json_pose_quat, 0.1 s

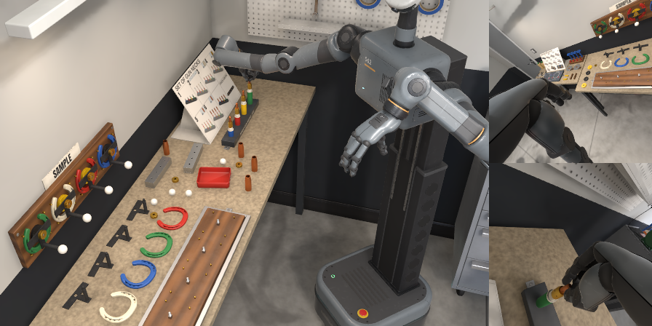R 247 -753 1027, 0 -1 -100, -99 14 0, 0, tips 11 37 122, 24 55 124, 6 47 121, -14 43 56. L 473 381 1430, 0 0 -100, -100 0 0, 96, tips 17 13 122, 29 -106 123, 6 -107 125, -18 -107 121. Base. Camera 1217 1259 2318, -33 -71 -63, -90 44 -3
{"right": {"position": [0.247, -0.753, 1.027], "rotation": [0.004, 0.655, -0.755, 0.001], "gripper": 0.000, "thumb": [0.011, 0.037, 0.122], "index": [0.024, 0.055, 0.124], "middle": [0.006, 0.047, 0.121], "ring": [-0.014, 0.043, 0.056]}, "left": {"position": [0.473, 0.381, 1.430], "rotation": [0.000, 0.707, -0.707, 0.000], "gripper": 0.096, "thumb": [0.017, 0.013, 0.122], "index": [0.029, -0.106, 0.123], "middle": [0.006, -0.107, 0.125], "ring": [-0.018, -0.107, 0.121]}, "base": [0.000, 0.000, 0.000]}

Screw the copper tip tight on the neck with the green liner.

{"right": {"position": [0.246, -0.754, 1.029], "rotation": [0.004, 0.658, -0.753, 0.001], "gripper": 0.001, "thumb": [0.012, 0.036, 0.122], "index": [0.024, 0.057, 0.124], "middle": [0.006, 0.050, 0.121], "ring": [-0.013, 0.043, 0.056]}, "left": {"position": [0.472, 0.381, 1.430]}}
